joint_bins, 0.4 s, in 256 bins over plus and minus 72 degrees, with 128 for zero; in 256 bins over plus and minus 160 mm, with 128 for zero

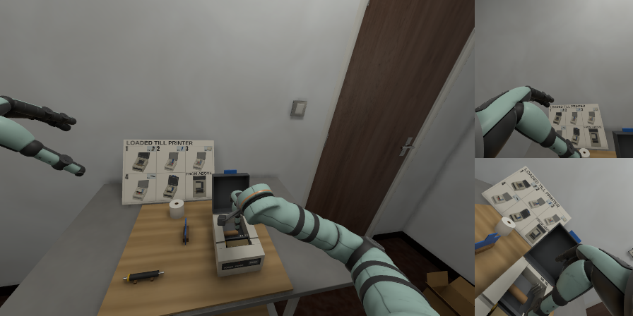R joints 39 62 -16 129 69 -119 104, 513 -318 981, 25 -8 -97, 90 -34 26, 61, tips 13 -11 103, 13 89 104, 5 36 63. L joints 96 56 -37 125 79 -93 133, 474 2 1267, 37 -70 -62, -91 -12 -40, 81, tips 13 10 103, 18 -89 104, 3 -89 105. Torso joints 211. Base. Camera 159 -61 1367, 75 -53 -41, -54 -84 8

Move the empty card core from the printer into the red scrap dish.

125 130 130 129 127 131 126 192 128 128 128 128 128 128 128 128 128 131 126 126 128 128 126 130 255 128 128 128 128 128 128 128 128 128 128 128 127 128
